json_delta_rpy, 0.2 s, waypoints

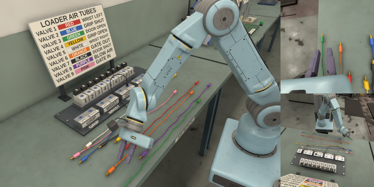R 433 400 939, 0 73 -68, 100 -1 0, 19. Base. Camera 160 735 1472, 42 -71 -57, -87 -49 -3

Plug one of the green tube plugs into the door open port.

{"arm": {"position": {"x": -9.3, "y": 14.4, "z": -13.5}, "rotation": {"roll": 2.9, "pitch": -0.3, "yaw": -4.0}}, "base": {"forward": 0.0, "left": -0.1, "turn_left": 0.0}}
